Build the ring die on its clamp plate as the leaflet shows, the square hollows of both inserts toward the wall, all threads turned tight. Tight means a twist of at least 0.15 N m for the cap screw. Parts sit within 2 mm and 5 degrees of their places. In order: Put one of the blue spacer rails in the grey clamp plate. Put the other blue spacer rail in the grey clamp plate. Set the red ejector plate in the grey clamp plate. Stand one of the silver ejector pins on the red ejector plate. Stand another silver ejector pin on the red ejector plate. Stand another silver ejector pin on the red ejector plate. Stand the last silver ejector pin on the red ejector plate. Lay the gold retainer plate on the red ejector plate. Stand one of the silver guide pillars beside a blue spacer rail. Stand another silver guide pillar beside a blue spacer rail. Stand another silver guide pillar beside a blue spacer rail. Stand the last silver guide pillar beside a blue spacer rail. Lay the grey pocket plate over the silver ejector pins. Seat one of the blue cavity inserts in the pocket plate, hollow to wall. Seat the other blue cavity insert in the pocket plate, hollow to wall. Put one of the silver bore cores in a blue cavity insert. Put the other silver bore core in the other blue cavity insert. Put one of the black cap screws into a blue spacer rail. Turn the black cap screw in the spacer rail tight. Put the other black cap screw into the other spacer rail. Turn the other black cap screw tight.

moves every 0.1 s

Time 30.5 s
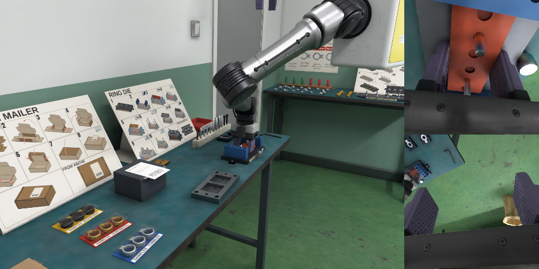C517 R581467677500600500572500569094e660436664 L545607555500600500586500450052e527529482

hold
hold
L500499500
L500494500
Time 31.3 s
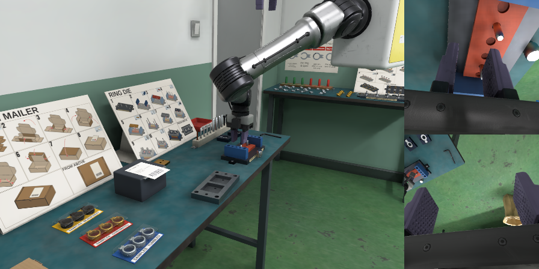C517 R581467677500600500572500569094e660436664 L538598559500600500587500450028e524526483

L459481530
L456485532
L455487532
L455488531
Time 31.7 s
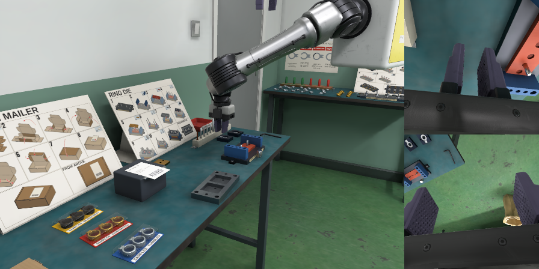C517 R581467677500600500572500569094e660436664 L520592572500600500586500450020e521524492

L455489531e493494530
L458491530
L462495527
L474501519
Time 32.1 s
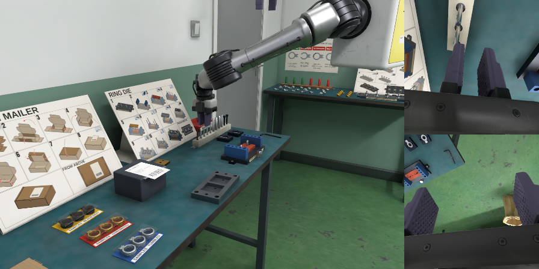C517 R580467677500600500572500569094e660436664 L503589584501600500586499450020e519523505

L485505510
L494505504
hold
hold
hold
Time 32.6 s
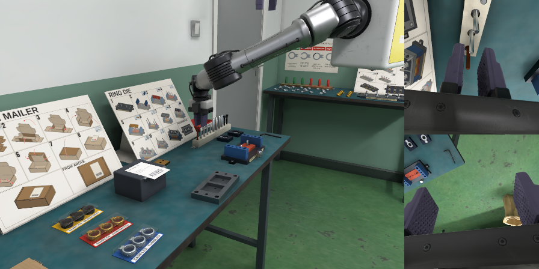C517 R581467677500600500572500569094e660436664 L501591586500600500586500450020e519523509

L499503500
L498506500
L499512500
L500515500
